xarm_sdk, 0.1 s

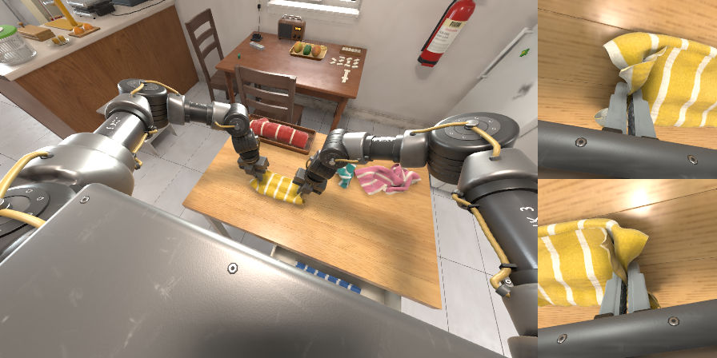R 486 35 877, 1 20 -98, 0 -98 -20, 4. L 485 219 877, 0 -20 -98, 0 -98 20, 4. Base. Camera 115 26 1520, 50 20 -84, 37 -93 0
right.set_servo_cartesian([486.1, 35.0, 877.4, -168.3, -0.4, 0.1])
right.set_gripper_position(33)
left.set_servo_cartesian([484.7, 218.6, 877.0, 168.3, 0.0, 0.2])
left.set_gripper_position(33)
base.move(0.0, 0.0, 0.0)

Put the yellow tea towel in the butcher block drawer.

right.set_servo_cartesian([485.7, 33.5, 890.2, -166.8, -0.3, 0.1])
right.set_gripper_position(0)
left.set_servo_cartesian([485.2, 218.1, 889.7, 167.2, 0.1, 0.2])
left.set_gripper_position(0)
